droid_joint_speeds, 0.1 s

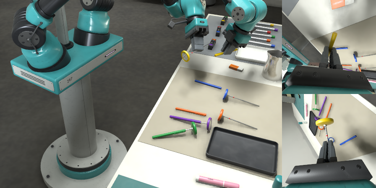R joints -41 56 100 -69 71 35, 617 94 165, 45 -58 -68, -61 35 -71, 3. L joints -6 53 71 -12 78 -103, 697 213 124, -33 -9 -94, 84 -48 -25, 8. Camera 1031 -945 750, -44 67 -59, 84 55 1

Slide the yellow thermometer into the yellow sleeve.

[0.02, 0.34, -0.36, 0.26, 0.34, -0.06, 1.00, 0.00, 0.00, 0.00, 0.00, 0.00, 0.00, 1.00]
